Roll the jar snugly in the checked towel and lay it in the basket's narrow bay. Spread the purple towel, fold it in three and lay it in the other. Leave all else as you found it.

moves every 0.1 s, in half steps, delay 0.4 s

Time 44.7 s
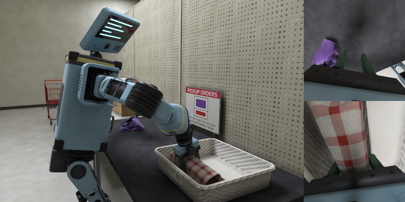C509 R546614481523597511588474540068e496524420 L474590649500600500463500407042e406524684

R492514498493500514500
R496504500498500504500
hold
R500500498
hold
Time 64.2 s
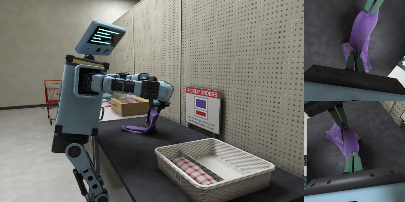C509 R511577632481574564596500528003e497526524 L499578659500600500412500452005e440522709

hold
hold
hold
hold
hold
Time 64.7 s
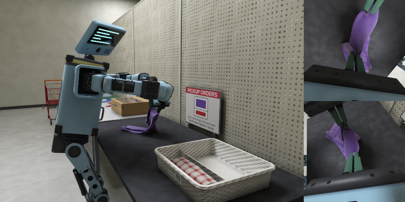C509 R511577632481574564596500528003e497526524 L499578659500600500412500452005e440522709

hold
hold
hold
hold
L495500512500500500509
L491500524
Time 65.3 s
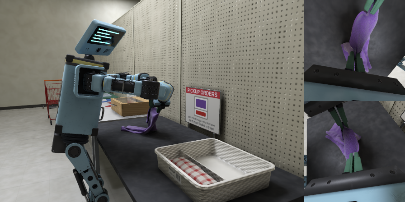C509 R511577632481574564596500528003e497526524 L499578659500600500412500452005e440522709

L484502535500500500509
L479502545
L477502549502500500509
L477502549
L486500529
L495500510
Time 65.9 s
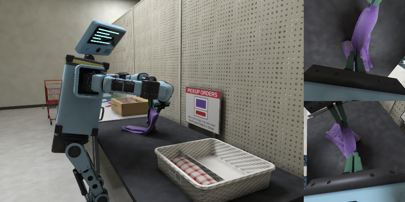C509 R511577632481574565596500528003e497527525 L496579664500600499412500452006e436523715

L498500502500500502497
hold
hold
hold
hold
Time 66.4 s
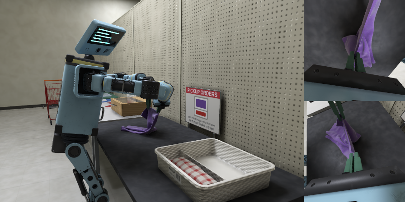C509 R511577632481574564596500528003e497526525 L493579672500600500412500452005e432523719

L500500500500500500509
hold
L500500502500500500509
hold
hold
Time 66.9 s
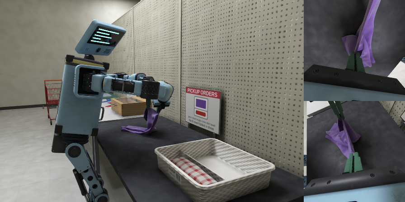C509 R511577632481574564596500528003e497526525 L492579672500600500412500452003e432523719

L500500500
hold
hold
hold
hold
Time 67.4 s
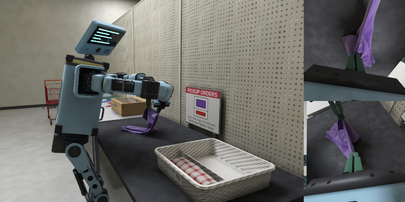C509 R511577632481574564596500528003e497526525 L492579672500600499412500453004e432523720

hold
hold
hold
hold
hold
